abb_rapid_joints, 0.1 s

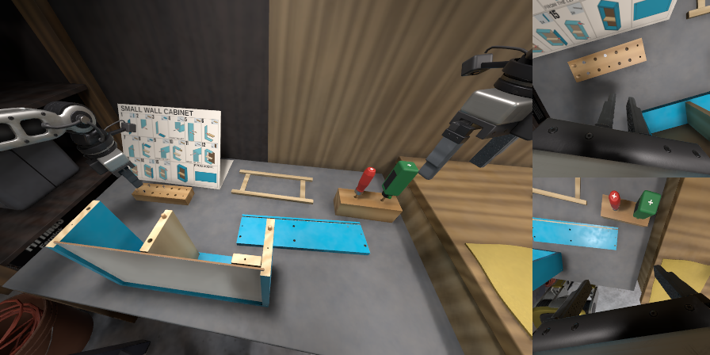R joints 122 73 -100 114 107 -105 -153, 359 -330 341, 0 0 -100, 26 -97 0, 109. L joints 100 63 -113 83 -81 70 -19, 494 391 165, 9 -8 -99, -60 -80 1, 20. Torso joints 463. Base. Head 0 44. Camera 122 0 540, 72 0 -70, 0 -100 0
T_ROB_R: MoveAbsJ [121.6,73.1,-99.7,113.9,106.7,-105.1,-152.8], vmax, fine, tool0;
T_ROB_R: g_MoveTo 109.2;
T_ROB_L: MoveAbsJ [100.3,62.6,-113.3,83.0,-80.8,70.2,-19.0], vmax, fine, tool0;
T_ROB_L: g_MoveTo 20.2;
Set_torso [463.4];
Set_base [0.0,0.0,0.0];
Set_head [0.0,44.1];

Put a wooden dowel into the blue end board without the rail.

T_ROB_R: MoveAbsJ [121.6,73.1,-99.8,113.8,106.7,-105.1,-152.8], vmax, fine, tool0;
T_ROB_L: MoveAbsJ [93.9,57.9,-112.8,68.8,-78.7,64.4,-12.7], vmax, fine, tool0;
Set_base [-0.1,0.0,0.0];
